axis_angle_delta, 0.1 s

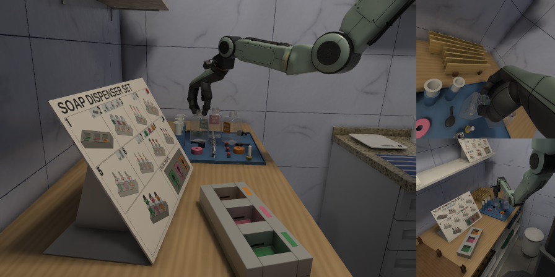R 738 -235 129, 0 0 -100, 91 -42 0, 24, tips 20 34 148, 31 77 149, 8 77 150, -14 51 68. Base. Camera 295 766 341, 36 -89 -28, -92 -39 4

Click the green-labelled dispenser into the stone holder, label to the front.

position: 0.0 0.0 -0.3; rotation: 0.01 0.00 -1.00 4.7; gripper: 0.9; thumb: 0.0 0.5 -0.1; index: -0.1 -0.2 -0.1; middle: 0.0 -0.3 -0.1; ring: 0.0 0.0 0.1
base: 0.0 0.0 0.0
